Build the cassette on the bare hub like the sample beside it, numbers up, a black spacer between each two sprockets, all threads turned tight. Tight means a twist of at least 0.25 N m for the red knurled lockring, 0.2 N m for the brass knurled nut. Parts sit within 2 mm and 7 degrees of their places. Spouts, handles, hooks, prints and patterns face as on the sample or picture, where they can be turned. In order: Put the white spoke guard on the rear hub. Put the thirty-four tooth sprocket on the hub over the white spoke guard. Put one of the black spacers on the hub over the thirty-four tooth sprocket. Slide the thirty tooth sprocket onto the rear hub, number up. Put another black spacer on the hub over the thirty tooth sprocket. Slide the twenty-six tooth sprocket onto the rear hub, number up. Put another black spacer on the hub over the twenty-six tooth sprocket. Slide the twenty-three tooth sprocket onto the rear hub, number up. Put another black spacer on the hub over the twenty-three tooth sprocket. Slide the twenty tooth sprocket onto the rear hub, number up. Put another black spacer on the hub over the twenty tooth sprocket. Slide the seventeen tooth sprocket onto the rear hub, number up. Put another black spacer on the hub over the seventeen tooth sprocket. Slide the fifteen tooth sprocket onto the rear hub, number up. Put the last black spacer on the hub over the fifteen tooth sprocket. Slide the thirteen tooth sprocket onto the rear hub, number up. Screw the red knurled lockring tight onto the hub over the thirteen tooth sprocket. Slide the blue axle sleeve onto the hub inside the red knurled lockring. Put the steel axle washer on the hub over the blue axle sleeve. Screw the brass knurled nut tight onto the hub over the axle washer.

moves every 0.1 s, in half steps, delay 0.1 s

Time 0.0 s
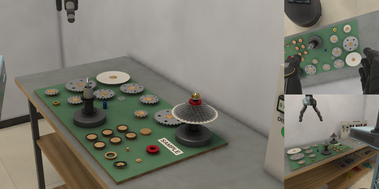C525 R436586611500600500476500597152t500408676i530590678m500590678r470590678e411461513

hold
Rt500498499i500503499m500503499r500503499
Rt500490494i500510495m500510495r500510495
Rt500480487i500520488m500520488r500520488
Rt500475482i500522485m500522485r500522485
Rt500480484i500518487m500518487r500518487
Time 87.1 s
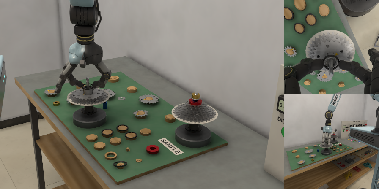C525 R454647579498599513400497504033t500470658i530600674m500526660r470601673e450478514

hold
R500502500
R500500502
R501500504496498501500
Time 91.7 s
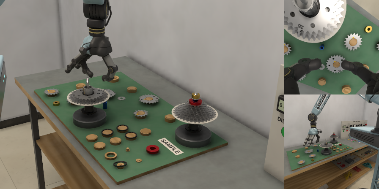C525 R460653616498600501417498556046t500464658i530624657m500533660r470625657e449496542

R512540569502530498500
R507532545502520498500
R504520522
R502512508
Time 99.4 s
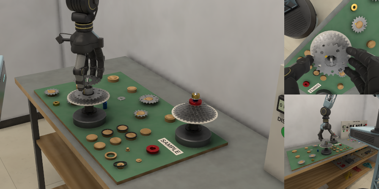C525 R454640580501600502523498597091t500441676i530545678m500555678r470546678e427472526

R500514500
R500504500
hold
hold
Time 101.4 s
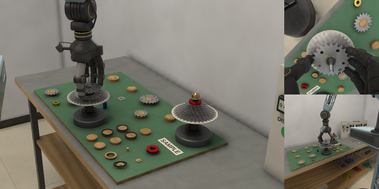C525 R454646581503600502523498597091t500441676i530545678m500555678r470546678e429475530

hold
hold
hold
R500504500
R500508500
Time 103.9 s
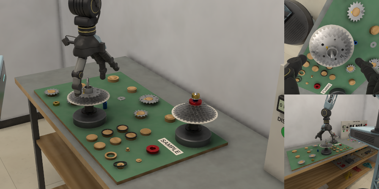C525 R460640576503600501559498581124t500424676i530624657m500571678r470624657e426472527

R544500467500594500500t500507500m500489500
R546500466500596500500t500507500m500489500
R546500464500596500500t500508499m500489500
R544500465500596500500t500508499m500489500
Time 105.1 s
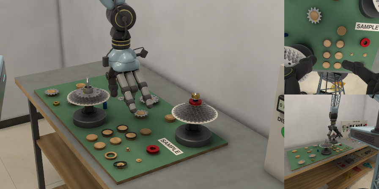C525 R488649555499600500540500408058t500453673i530624657m500534661r470624657e432483540

R529572474500564498500t500509487
R519562484502546498500t500507497i500499502m500494498r500498501
R511544492502526498500t500496503i500501500m500499500r500500499
R505528493t500498500m500501501r500501499
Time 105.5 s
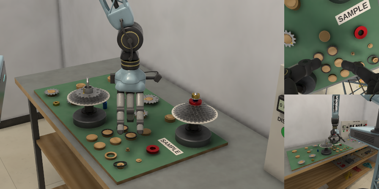C525 R493664551500600500498500400043t500464661i530625657m500531659r470623658e440493545

R502514498500502500500t500501497m500501501
R500506500t500506498i500497503m500492497r500498502
Rt500501499i500499500m500501500r500500501
Rt500501498
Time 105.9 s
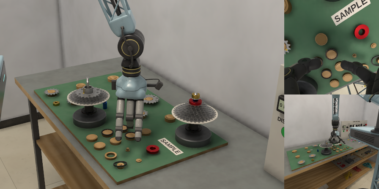C525 R494667550500600500495500400043t500464660i530625657m500530659r470624657e442494546

Ri500502498
R500506500
R498518500
R498530500
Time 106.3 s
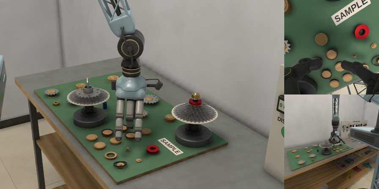C525 R494667550500600500495500400044t500465658i530625656m500533660r470624657e442495546

R500540498
R500542498
R500536500
R498526500
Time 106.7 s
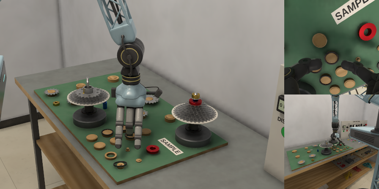C525 R494675550500600500496500400044t500465658i530625656m500533660r470624657e447500547

R498516500
R500508500
R502502500
R500500500
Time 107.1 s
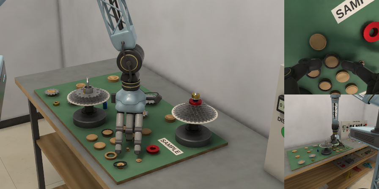C525 R493679550500600500495500400044t500465658i530625656m500533660r470624657e450503547

hold
hold
Rt500505500m500497500
Rt500507500m500493500
Rm500495500
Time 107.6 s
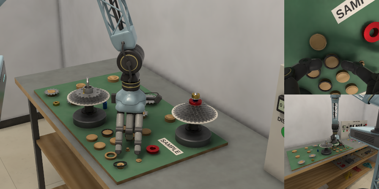C525 R493679550500600500495500400041t500467658i530625656m500531660r470624657e450503547

Rt500504500m500495500
Rt500498500m500499500
Rt500500499i500497503m500496498r500498502
Rt500501498i500493506m500495497r500493506
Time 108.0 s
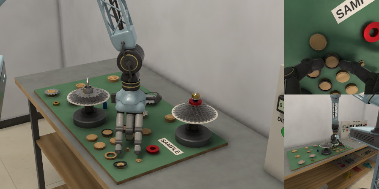C525 R493679550500600500495500400034t500470658i530625656m500528660r470624657e450503547

Rt500503498i500493506m500495498r500493506
Ri500492506r500492506
Ri500492506r500492506
Rt500503499i500492506r500492506
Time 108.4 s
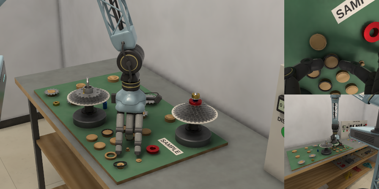C525 R493679550500600500495500400034t500470658i530616664m500527660r470616664e450503547

Ri500492505r500492505
Ri500492505r500493505
R500498500
R500494500i500494504r500494504
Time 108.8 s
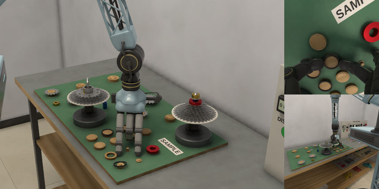C525 R493679550500600500496500400034t500470658i530607670m500527660r470609669e450503547

R500486500r500498501
R500478498
R498462500i500499500r500499500
R495442505
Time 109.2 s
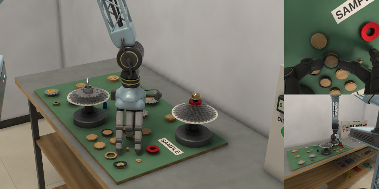C525 R493675550500600500496500400034t500470658i530602674m500527660r470606671e448501547

R481420516r500497502
R463404528i500499500r500496502
R444396544e395428484
R424396558e406420460
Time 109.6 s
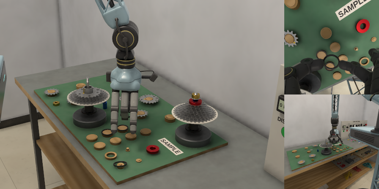C525 R486655556500600500495500400034t500470658i530600673m500527660r470601674e429486544

R411402567e421422442
R404412572e431432440
R403432575e438452455
R410454571e443472479
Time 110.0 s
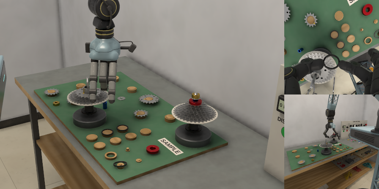C525 R469638568500600500495500400034t500470658i530600673m500527660r470600674e417474535

R426476558e451488500
R446496544
R465512527
R482528512
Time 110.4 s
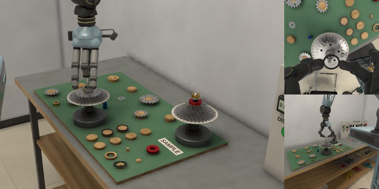C525 R455634580500600499495499400034t500470658i530600673m500527660r470600674e407471534

R495538503
R500546498502500500500
R500542500
R500530498
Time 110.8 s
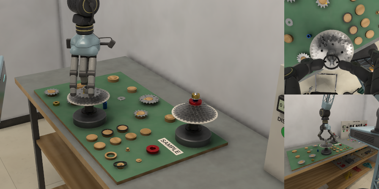C525 R454642581500600500495500400034t500470658i530600673m500527660r470600674e408474539

R500514500
R500504500
R500500500
hold
hold
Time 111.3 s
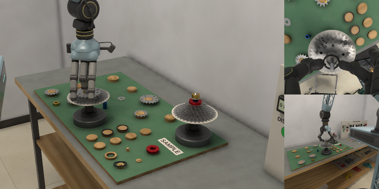C525 R454645581500600500495500400034t500470658i530600673m500527660r470600674e410476541

R502502500500500508500
R504504497499500516500
R509504496500500520500
R505504497500500520500
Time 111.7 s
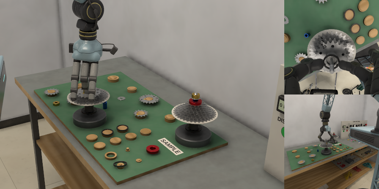C525 R454646580493600500495499400034t500470658i530600673m500527660r470600674e414477541

R504504499499500516500
R502504500500500510500
R500502500
R496502499
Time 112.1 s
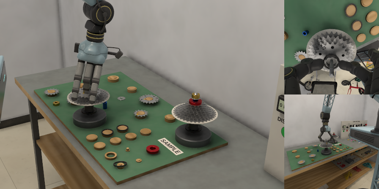C525 R455647580483599500496499400034t500470658i530600673m500527660r470600674e422479540

R496500499500500498500
R496500499499500496500
R498500498500500490500
R498502498499500486500
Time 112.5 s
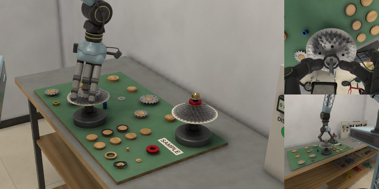C525 R454647580485599499496499400034t500470658i530600673m500527660r470600674e422479540

R498502500498500482500
R498502500499500484500
R498502500500500488500
R500502500500500492500
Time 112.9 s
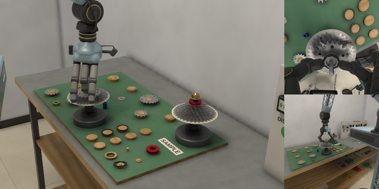C525 R454648580496600499495499400034t500470658i530600673m500527660r470600674e414478542

hold
hold
hold
R502506498
R500514498
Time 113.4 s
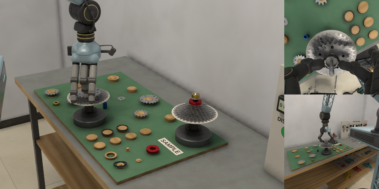C525 R454648580499600499496499400034t500470658i530600673m500527660r470600674e412478543

R500518500
R500516500
R500510500
hold
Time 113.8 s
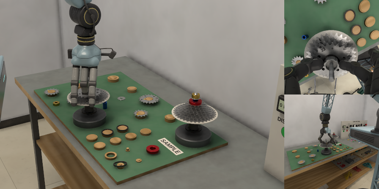C525 R454651580499600499496499400034t500470658i530600673m500527660r470600674e414480545

hold
hold
Rt500502499m500498499
Rt500500499m500499500
Rt500499500m500501500
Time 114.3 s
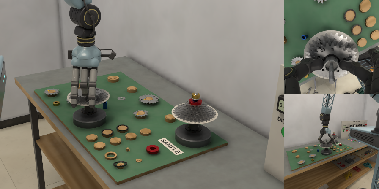C525 R454651580499600499496499400034t500470658i530600673m500527660r470600674e414480545

hold
Rt500498500m500502500
Rt500496500i500510494m500505500r500510494
Rt500496500i500515491m500505500r500516490
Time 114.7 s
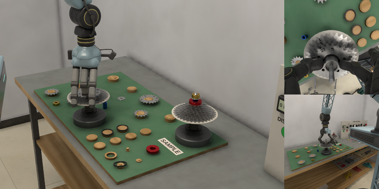C525 R454651580499600499496499400037t500468658i530600673m500528660r470601674e414480545

Ri500515490r500518488
Ri500512491r500514490
Ri500510493r500509493
R500496498
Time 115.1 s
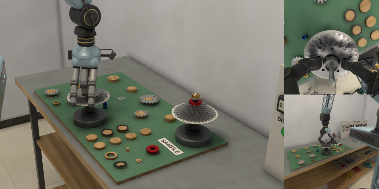C525 R454651580499600499496499400044t500465657i530616663m500533660r470619662e414480545

R500486498i500504497r500502498
R502472500
R502458502
R512456508500496500500i500501499r500503497
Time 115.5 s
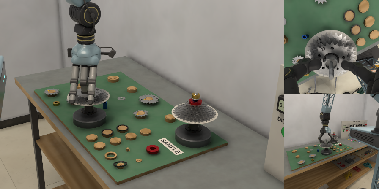C525 R454649580499600499496499400044t500465657i530624658m500533660r470623659e412479544

R526464519500492500500
R548480535500488500500
R569494549500484500500
R584508561500480500500
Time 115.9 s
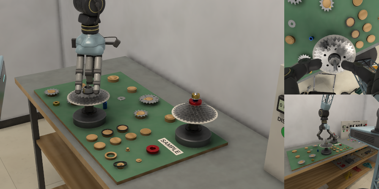C525 R459641584499600499501499400044t500465657i530623658m500533660r470622659e412477541

R593518569500476500500i500502498
R598528572500474500500
R600538572500474498500
R600546572502474498500
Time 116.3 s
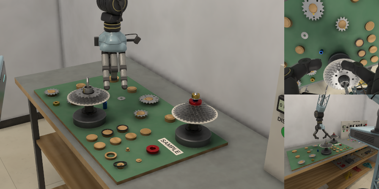C525 R478644598499600498517498402045t500465657i530623659m500533660r470622659e423487549

R599550574502474500500
R595550569502476500500
R586550560502478498500
R565546548504482497500
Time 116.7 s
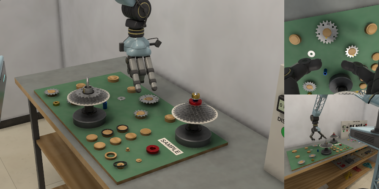C525 R499654613499600497536497407045t500465658i530623659m500533660r470622659e437505558

R546538534504488499500
R529528521504494499500
R512516510
R501508504502498498500
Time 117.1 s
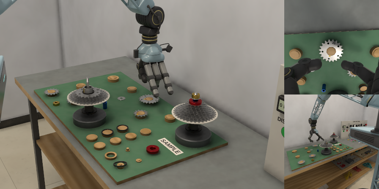C525 R510663621500600498545498411045t500465658i530623659m500533660r470622659e446518562

hold
hold
hold
hold
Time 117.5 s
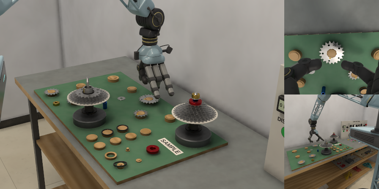C525 R510663621501600498545498411045t500465658i530623659m500533660r470622659e446518563

Rt500498503i500501499m500503503r500502498
Rt500489511i500494505m500515512r500495504
Rt500465520i500485511m500535519r500486510
Rt500453516i500477514m500542515r500478514
Rt500457507i500482511m500535506r500482510
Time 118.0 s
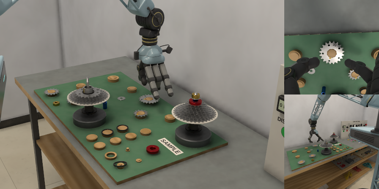C525 R510663621501600498545498411075t500452670i530614666m500550673r470614666e446518563

Rt500474499
Rt500488497i500491503m500511498r500500499
Rm500507499r500504497
Rr500505497
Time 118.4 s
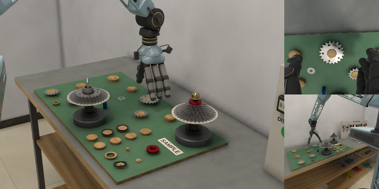C525 R510663621501600498545498411152t500410677i530595677m500586679r470590680e446518563

R500504500t500502500i500496500m500496500r500497498
R502510498t500506500i500493500m500491500r500494498
R502516498t500509500i500491500m500489500r500491498
R502518498t500510500i500490500m500490500r500494498
